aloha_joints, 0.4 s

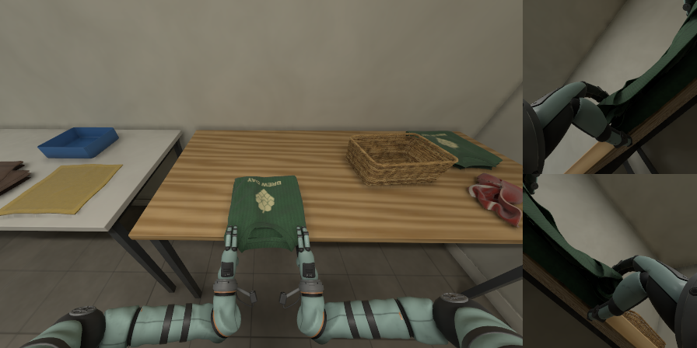R joints 44 39 -90 101 -36 -118 155, 473 -122 10, 97 1 -26, 26 0 97, 70, tips 13 -2 104, 18 80 105, 3 80 105. L joints 39 32 -83 98 -43 -111 147, 476 86 10, 96 1 -26, -26 0 -96, 69, tips 12 2 104, 18 -80 105, 4 -80 105. Torso joints 203. Base. Head 0 30. Camera 176 0 534, 77 0 -64, 0 -100 0
[0.689, 0.561, -1.445, 1.703, -0.751, -1.941, 2.564, 0.86, 0.012, 0.002, 0.104, 0.018, -0.080, 0.105, 0.004, -0.080, 0.105, 0.764, 0.680, -1.569, 1.761, -0.628, -2.061, 2.708, 0.87, 0.013, -0.002, 0.104, 0.018, 0.080, 0.105, 0.003, 0.080, 0.105, 0.203, 0.000, 0.000, 0.000, -0.001, 0.523]

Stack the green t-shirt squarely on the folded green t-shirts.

[0.693, 0.560, -1.443, 1.699, -0.749, -1.936, 2.564, 0.83, 0.012, -0.001, 0.104, 0.018, -0.078, 0.105, 0.004, -0.078, 0.105, 0.768, 0.680, -1.567, 1.757, -0.627, -2.055, 2.708, 0.84, 0.013, 0.001, 0.104, 0.018, 0.078, 0.105, 0.003, 0.078, 0.105, 0.203, 0.000, 0.000, 0.000, -0.001, 0.525]
